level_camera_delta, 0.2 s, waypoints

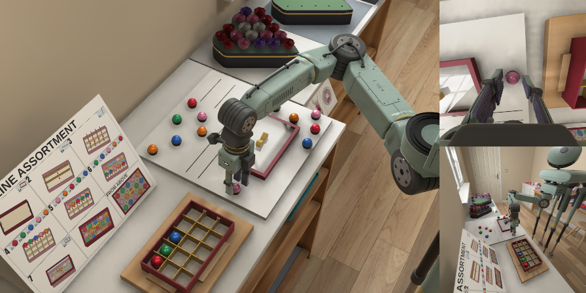R 43 1134 880, 0 100 0, -62 0 -78, 38. Base. Camera 1183, 0 75 66, 100 0 0

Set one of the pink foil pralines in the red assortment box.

R500504501500500500500 B500500500
